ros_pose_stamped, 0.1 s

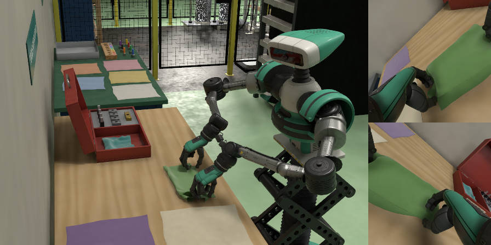R 474 -75 19, 1 -1 -100, 99 -11 1, 27, tips 15 26 125, 24 68 125, 6 68 125, -10 40 66, -21 39 59. L 496 145 18, -1 0 -100, -99 11 1, 30, tips 15 -25 124, 23 -70 125, 6 -69 125, -10 -40 66, -21 -39 60. Base. Camera 978 1469 951, -26 -87 -41, -96 28 2
right_pose: {position: {x: 0.4742, y: -0.0754, z: 0.0191}, orientation: {x: 0.743, y: 0.669, z: 0.002, w: 0.007}}
right_gripper: {position: 0.0269}
right_thumb: {thumb_x: 0.0148, thumb_y: 0.0261, thumb_z: 0.1245}
right_index: {index_x: 0.0236, index_y: 0.0678, index_z: 0.1252}
right_middle: {middle_x: 0.0063, middle_y: 0.0681, middle_z: 0.1253}
right_ring: {ring_x: -0.0100, ring_y: 0.0403, ring_z: 0.0660}
right_little: {little_x: -0.0214, little_y: 0.0391, little_z: 0.0595}
left_pose: {position: {x: 0.4963, y: 0.1449, z: 0.0180}, orientation: {x: 0.667, y: -0.745, z: -0.002, w: 0.004}}
left_gripper: {position: 0.0297}
left_thumb: {thumb_x: 0.0153, thumb_y: -0.0248, thumb_z: 0.1241}
left_index: {index_x: 0.0233, index_y: -0.0696, index_z: 0.1249}
left_middle: {middle_x: 0.0064, middle_y: -0.0695, middle_z: 0.1253}
left_ring: {ring_x: -0.0096, ring_y: -0.0400, ring_z: 0.0660}
left_little: {little_x: -0.0211, little_y: -0.0391, little_z: 0.0598}
base: {forward: 0.0000, left: 0.0000, turn_left: 0.000}

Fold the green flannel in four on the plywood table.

right_pose: {position: {x: 0.4744, y: -0.0754, z: 0.0177}, orientation: {x: 0.743, y: 0.669, z: 0.002, w: 0.007}}
right_gripper: {position: 0.0266}
right_thumb: {thumb_x: 0.0155, thumb_y: 0.0262, thumb_z: 0.1238}
right_index: {index_x: 0.0236, index_y: 0.0673, index_z: 0.1252}
right_middle: {middle_x: 0.0063, middle_y: 0.0681, middle_z: 0.1257}
right_ring: {ring_x: -0.0100, ring_y: 0.0403, ring_z: 0.0658}
right_little: {little_x: -0.0213, little_y: 0.0391, little_z: 0.0603}
left_pose: {position: {x: 0.4965, y: 0.1449, z: 0.0166}, orientation: {x: 0.667, y: -0.745, z: -0.002, w: 0.004}}
left_gripper: {position: 0.0300}
left_thumb: {thumb_x: 0.0154, thumb_y: -0.0246, thumb_z: 0.1241}
left_middle: {middle_x: 0.0063, middle_y: -0.0697, middle_z: 0.1254}
left_ring: {ring_x: -0.0097, ring_y: -0.0407, ring_z: 0.0661}
left_little: {little_x: -0.0208, little_y: -0.0391, little_z: 0.0599}
